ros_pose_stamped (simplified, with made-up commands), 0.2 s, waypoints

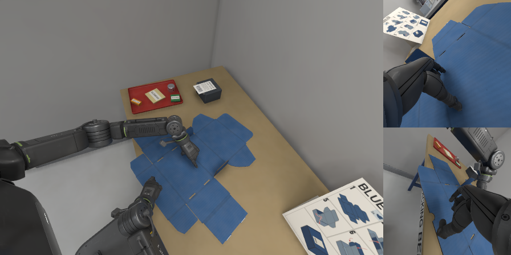R 371 -7 866, 9 7 -99, 76 64 11, 31, tips 12 10 91, 13 70 92, 5 36 63, -8 34 56, -18 33 50. L 585 11 831, 1 0 -100, -9 100 0, 56, tips 11 8 104, 10 -84 105, 5 -37 55, -8 -34 49, -18 -34 44. Base. Camera 352 -241 1571, 40 42 -81, 75 -66 2
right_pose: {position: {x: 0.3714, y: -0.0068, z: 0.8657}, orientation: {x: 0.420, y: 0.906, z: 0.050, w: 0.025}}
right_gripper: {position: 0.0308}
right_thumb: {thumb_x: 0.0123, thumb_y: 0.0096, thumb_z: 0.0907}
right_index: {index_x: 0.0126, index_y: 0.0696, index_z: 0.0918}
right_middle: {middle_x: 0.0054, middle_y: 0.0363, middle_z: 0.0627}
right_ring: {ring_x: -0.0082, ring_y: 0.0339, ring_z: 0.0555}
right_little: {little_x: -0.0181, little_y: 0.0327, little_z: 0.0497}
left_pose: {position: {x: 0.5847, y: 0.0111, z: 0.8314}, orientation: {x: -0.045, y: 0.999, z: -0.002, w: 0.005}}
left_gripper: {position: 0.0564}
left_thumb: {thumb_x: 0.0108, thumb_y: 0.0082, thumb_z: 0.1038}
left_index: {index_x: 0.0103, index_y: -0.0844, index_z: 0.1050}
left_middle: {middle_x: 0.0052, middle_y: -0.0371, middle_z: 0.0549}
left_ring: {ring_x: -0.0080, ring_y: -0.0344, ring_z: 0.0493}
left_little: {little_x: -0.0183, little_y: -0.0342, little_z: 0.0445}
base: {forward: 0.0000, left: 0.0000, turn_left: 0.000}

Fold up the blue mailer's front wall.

right_pose: {position: {x: 0.3665, y: -0.0069, z: 0.8408}, orientation: {x: 0.420, y: 0.906, z: 0.048, w: 0.022}}
right_gripper: {position: 0.0309}
right_thumb: {thumb_x: 0.0124, thumb_y: 0.0092, thumb_z: 0.0905}
right_index: {index_x: 0.0125, index_y: 0.0697, index_z: 0.0918}
right_middle: {middle_x: 0.0055, middle_y: 0.0363, middle_z: 0.0628}
right_ring: {ring_x: -0.0083, ring_y: 0.0341, ring_z: 0.0555}
right_little: {little_x: -0.0180, little_y: 0.0327, little_z: 0.0496}
left_pose: {position: {x: 0.5836, y: 0.0127, z: 0.8192}, orientation: {x: -0.044, y: 0.999, z: 0.002, w: 0.000}}
left_gripper: {position: 0.0414}
left_thumb: {thumb_x: 0.0129, thumb_y: -0.0016, thumb_z: 0.1057}
left_index: {index_x: 0.0124, index_y: -0.0774, index_z: 0.1070}
left_middle: {middle_x: 0.0052, middle_y: -0.0377, middle_z: 0.0541}
left_ring: {ring_x: -0.0080, ring_y: -0.0348, ring_z: 0.0485}
left_little: {little_x: -0.0182, little_y: -0.0352, little_z: 0.0438}
base: {forward: 0.0001, left: -0.0001, turn_left: 0.000}
